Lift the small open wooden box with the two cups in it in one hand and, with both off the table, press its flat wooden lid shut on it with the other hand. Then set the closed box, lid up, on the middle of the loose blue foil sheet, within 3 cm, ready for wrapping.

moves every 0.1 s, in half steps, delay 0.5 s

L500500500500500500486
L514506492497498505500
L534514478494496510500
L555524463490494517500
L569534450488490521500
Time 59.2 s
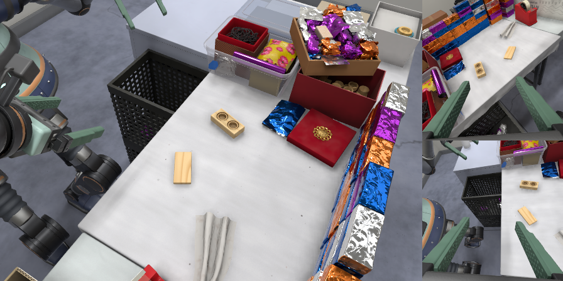C552 R450604345521566572583527451080e381604285 L468618441547555431412520456080e400639504

L578544444489488522500
L578552439495486520500
L576558443500486516500
L575562444504484514500
L568558456507484511500
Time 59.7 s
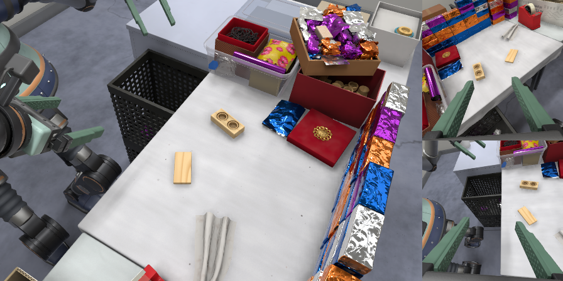C552 R450604345521566572583527451080e381604285 L477622435544556430412508452066e405636506

L556548473510486506500
L550540483512486503500
L550544486513486501500e552472479
L552560487515488502500e545524459
L548574482514492504500
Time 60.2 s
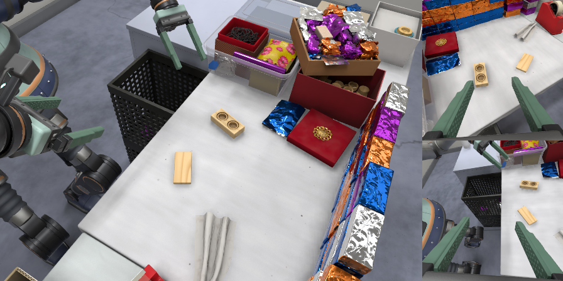C552 R450604345521566572583527451080e381604285 L497637420543562434419494442066e424625508

L533568480510496503500
L518552485
L507528492
L502510497
hold
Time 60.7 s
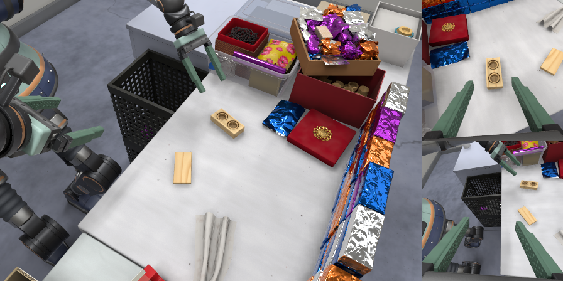C552 R450604345521566572583527451080e380604285 L511652415547571448426499433066e439617504

hold
hold
hold
hold
L501498503
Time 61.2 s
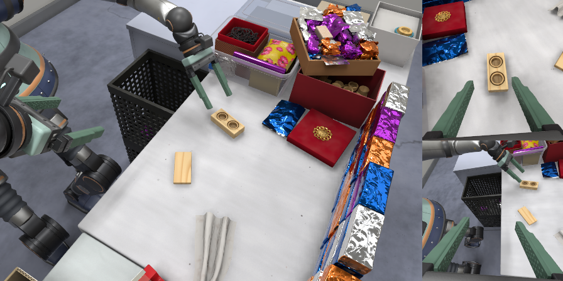C552 R450604345521566572583527451080e380604285 L515661412546573450427500432066e442625497

hold
L500500500
hold
L501504498
L498518492
L496536486500502500500
L498548485
L499550486
L501540491
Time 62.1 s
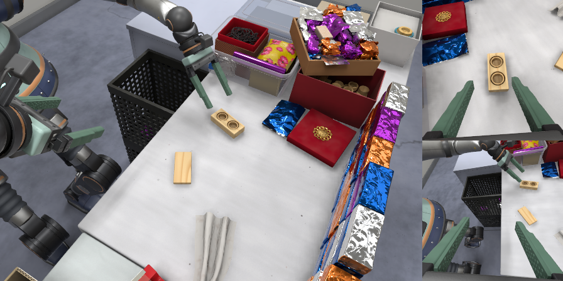C552 R450604345521566572583527451080e381604285 L515661412546573450427500432066e442625497

L503526495
L503512499
hold
hold
L500500500
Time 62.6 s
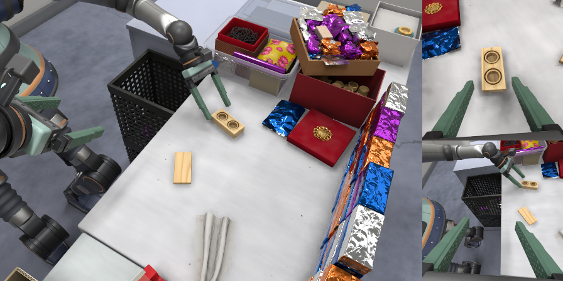C552 R450604345521566572583527451080e381604285 L514671409546573450426500433066e441630494

R500500500500500500486 L500500500500500500460
L500500500500500500460
L500500500500500500460
L500500500500500500460
L500500500500500500460
L500500500500500500490
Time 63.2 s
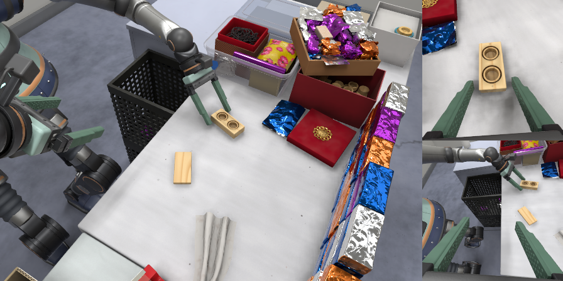C552 R450604345521566572583527451080e381604285 L515674408546573450426500433066e441632493

R501502498501500498500 L500496500500500500490
R504510493506502494500 L500478500500500500490
R510518487510504487500 L498454499
R515528479517506480500 L496428495500504500500
R517534475522508474500 L492410486500512500500
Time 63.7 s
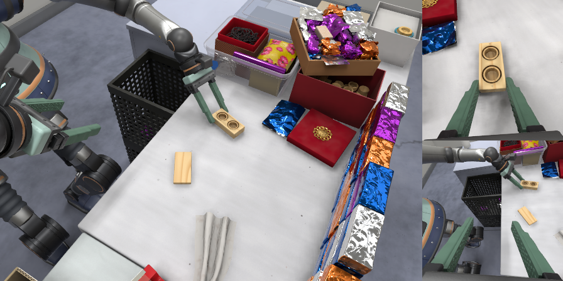C552 R450604345521566572583527451066e381604285 L515674408546573450426500433043e441632493

R517538471524508472500 L476416465500528500500
R518538469522506471500 L459432443500542500500
R518538469525506470500 L454444433500550500500
R518538469525506470500 L453450430499552502500
R519538472525504470500 L452452432499554502500
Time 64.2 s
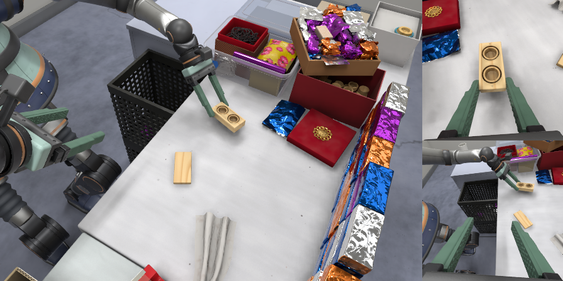C552 R452607342529558576584523451066e375610283 L514665408546573449425500433043e443629494

R520534477524502472500 L453454435500552500500
R524534484522502471500 L451454434498552499500
R527532497520502475500 L452454436498552499500
R529522517515500483500 L452452436500552500500
R527510530507500492500 L453454437500552500500
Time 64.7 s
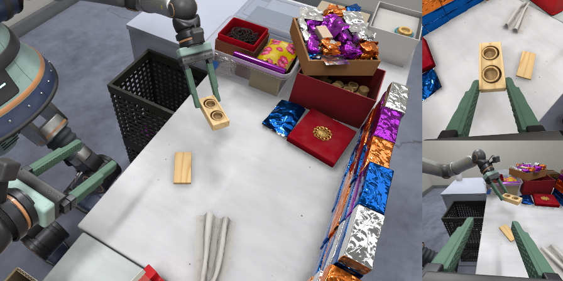C552 R457618334546529584586511449066e363628285 L505646393523573436406500466043e452625487

R516504524 L452456436500550500500
L452462436500546500500
L459482443498534499500
R500498500 L470502457498518499500
L484506476
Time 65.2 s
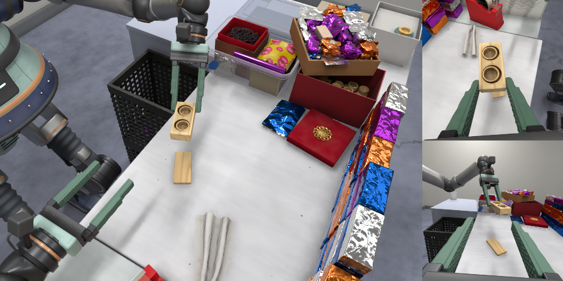C552 R464627332550501586586501450066e365640295 L491633375489573433401500516043e463623468

hold
L500500500
hold
R501500503
R513496517
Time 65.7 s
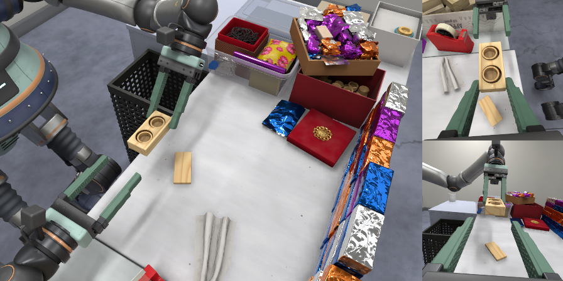C552 R466627335551500586586500449066e366641297 L480627359466573441414501550043e468618448

R526492534
R534492548
R536496556
R536498556
R533500554
R526500543
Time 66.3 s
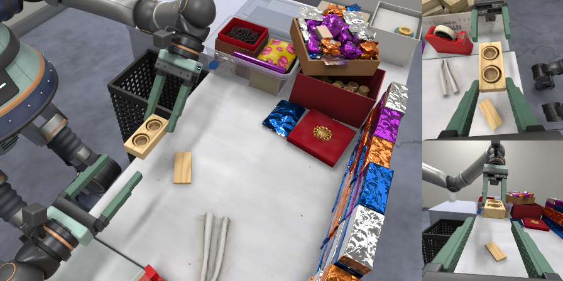C552 R467627337551500586586500449066e367641297 L479627358466573441413501550043e468618448

R516500528
R508500514
hold
R500500500
hold
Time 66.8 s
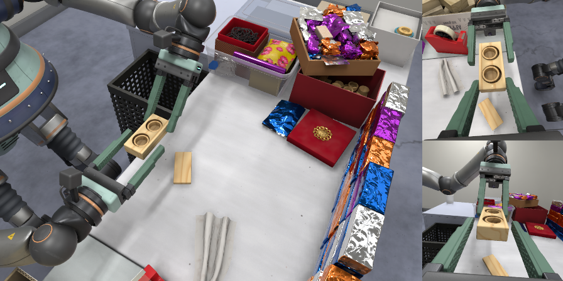C552 R476626352550500586586500450066e376641303 L479627359466573441413501550043e468618448

R500500500498500499460
R500500500500500500460
R500500500500500500460
R500500500500500500460
R500500500500500500460
R500500500500502500490
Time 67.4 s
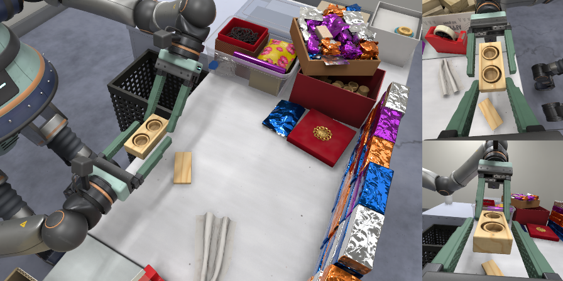C552 R479626355551500586586500449066e378641305 L479627359466573441413501550043e468618448

R500500500500502500490
R501500498500500500490
hold
hold
L500500500
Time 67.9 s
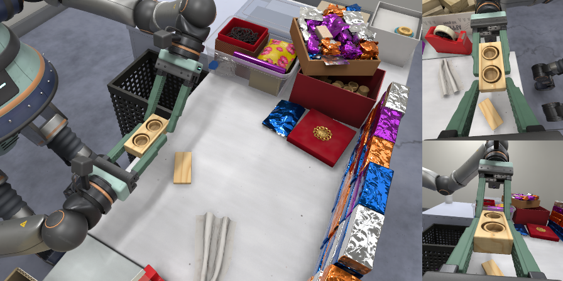C552 R479626356550501586586500450044e378641305 L479627359466573441414501550043e468618448

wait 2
R500500500 L508484514502500501523
L518474529502498501500
L529506533503484499500
L534554532505468499500e486532547
L533590522507460497500
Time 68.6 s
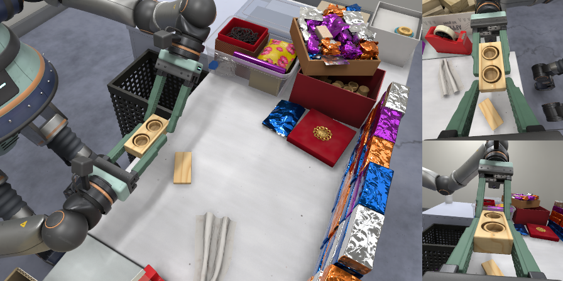C552 R479626355550501586586500450044e378641305 L479627358466573441414501550043e468618448

L529608510507460497500
L525614508508460498500
L524608507507460500500
L519590507505468499500
L515566506505476499500
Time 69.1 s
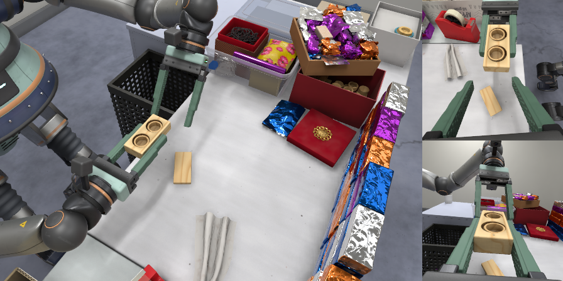C552 R479626355551501586586500449044e378641305 L486632366476575438406500535066e467619454

L508534502
L502510501500496500500
hold
hold
hold
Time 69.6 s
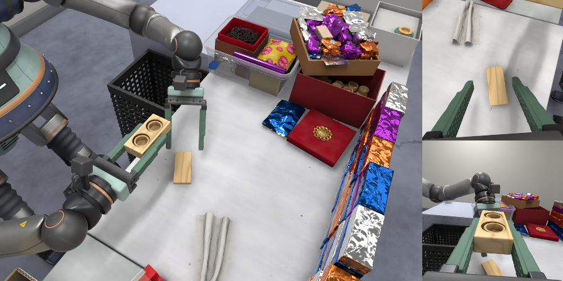C552 R479626355551501586586500449044e378641305 L492659368499579439400500502066e460631464

hold
L501500498
L499500497
hold
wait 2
L495516492500502500500
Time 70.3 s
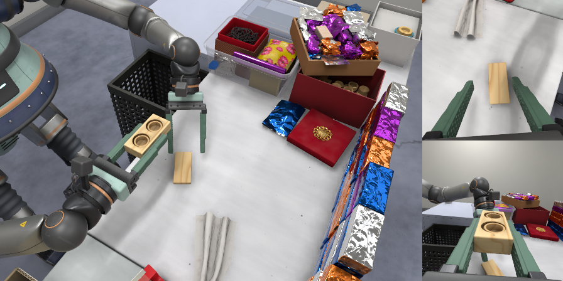C552 R479626355551501586586500449044e378641305 L492662368501580439400500498066e459632465

L488534486
L487546483500502500500
L490548485
L494538490
L499524495
L501512498
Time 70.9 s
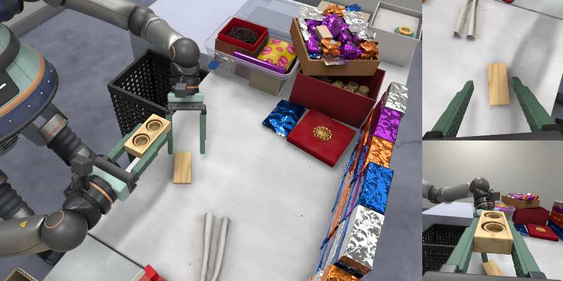C552 R479626355551501586586500449044e378641305 L492663367501580439400500499066e458632464

hold
hold
hold
L500500500500500500460
L500500500500500500460
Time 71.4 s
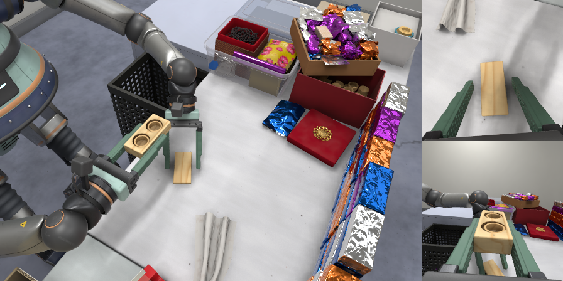C552 R479626355551501586586500449044e378641305 L490674364500580439400500500066e456636462

L500500500500500500460
L500500500500500500460
L500500500500500500460
L500500500500500500490
L501488503500504500490
